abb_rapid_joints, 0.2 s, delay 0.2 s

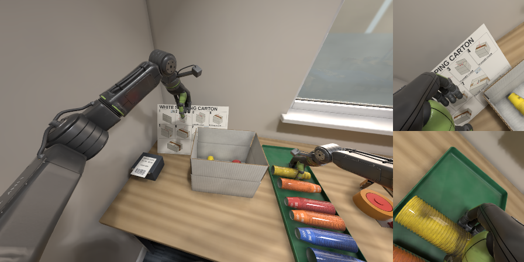R joints 82 73 -110 74 86 -42 22, 465 -544 25, -24 7 -97, 92 -29 -25, 41, tips 16 16 124, 21 72 125, 4 72 125, -13 72 121, -28 69 109. L joints 94 7 -64 56 69 -86 27, 614 -1 329, -18 -3 -98, -93 34 16, 46, tips 15 -16 124, 21 -77 125, 4 -77 125, -13 -78 122, -27 -80 109. Torso joints 416. Base. Head -5 38. Camera 110 -10 618, 79 -6 -61, -8 -100 0
T_ROB_R: MoveAbsJ [82.2,73.4,-109.7,73.8,86.0,-42.1,22.5], vmax, fine, tool0;
T_ROB_R: g_MoveTo 40.7;
T_ROB_R: Set_thumb [16.2,16.3,124.3];
T_ROB_R: Set_index [21.2,72.0,125.3];
T_ROB_R: Set_middle [4.2,72.2,125.4];
T_ROB_R: Set_ring [-12.9,72.3,121.4];
T_ROB_R: Set_little [-27.9,69.5,109.4];
T_ROB_L: MoveAbsJ [93.5,7.4,-63.9,56.2,69.3,-86.4,27.3], vmax, fine, tool0;
T_ROB_L: g_MoveTo 45.6;
T_ROB_L: Set_thumb [15.2,-16.5,124.4];
T_ROB_L: Set_index [20.9,-77.0,125.2];
T_ROB_L: Set_middle [3.8,-77.3,125.0];
T_ROB_L: Set_ring [-12.8,-78.3,121.6];
T_ROB_L: Set_little [-27.2,-80.2,109.4];
Set_torso [416.2];
Set_base [0.0,0.0,0.0];
Set_head [-4.7,37.8];

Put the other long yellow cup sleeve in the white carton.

T_ROB_R: MoveAbsJ [82.8,73.8,-109.4,74.4,85.8,-43.0,22.5], vmax, fine, tool0;
T_ROB_R: g_MoveTo 25.1;
T_ROB_R: Set_thumb [15.5,26.9,122.6];
T_ROB_R: Set_index [21.1,66.2,124.4];
T_ROB_R: Set_middle [4.6,67.6,124.3];
T_ROB_R: Set_ring [-12.8,70.5,121.0];
T_ROB_R: Set_little [-27.7,68.5,109.4];
T_ROB_L: MoveAbsJ [93.5,7.4,-63.9,56.3,69.3,-86.4,27.3], vmax, fine, tool0;
T_ROB_L: g_MoveTo 45.9;
T_ROB_L: Set_thumb [15.4,-16.3,124.4];
T_ROB_L: Set_index [20.9,-77.6,125.5];
T_ROB_L: Set_middle [3.9,-76.9,125.7];
T_ROB_L: Set_ring [-12.8,-78.1,121.5];
T_ROB_L: Set_little [-27.3,-80.1,109.5];
Set_head [-4.8,37.8];
